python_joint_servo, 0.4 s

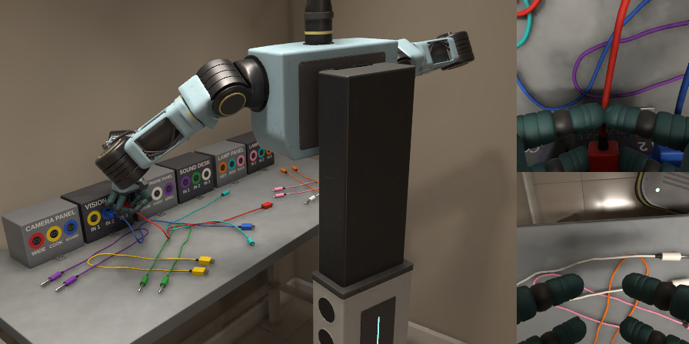R joints 28 95 -51 127 79 -69 -69, 332 -367 140, 0 0 -100, -26 97 0, 24, tips 19 -20 109, 19 20 109, -19 20 109, -19 -20 109. L joints 33 47 -41 83 54 -87 -52, 493 340 54, 1 2 -100, -28 96 1, 0, tips 19 8 106, 19 -6 107, -19 -15 108, -19 16 108. Torso joints 835. Base. Camera -845 713 641, 81 -49 -33, -53 -85 -4
right.servo_j([0.489, 1.654, -0.887, 2.218, 1.386, -1.211, -1.204])
right.gripper.move(0.024)
right.move_thumb(0.019, -0.020, 0.109)
right.move_index(0.019, 0.020, 0.109)
right.move_middle(-0.019, 0.020, 0.109)
right.move_ring(-0.019, -0.020, 0.109)
left.servo_j([0.581, 0.818, -0.715, 1.453, 0.944, -1.511, -0.914])
left.gripper.move(0.000)
left.move_thumb(0.019, 0.008, 0.106)
left.move_index(0.019, -0.006, 0.107)
left.move_middle(-0.019, -0.015, 0.108)
left.move_ring(-0.019, 0.016, 0.108)
torso.move(0.835)
base.move(0.000, 0.000, 0.000)

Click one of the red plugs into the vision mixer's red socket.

right.servo_j([0.488, 1.659, -0.887, 2.223, 1.386, -1.208, -1.202])
left.servo_j([0.581, 0.818, -0.714, 1.452, 0.948, -1.513, -0.916])
left.gripper.move(0.028)
left.move_thumb(0.019, 0.022, 0.109)
left.move_index(0.019, -0.021, 0.109)
left.move_middle(-0.019, -0.022, 0.109)
left.move_ring(-0.019, 0.023, 0.109)
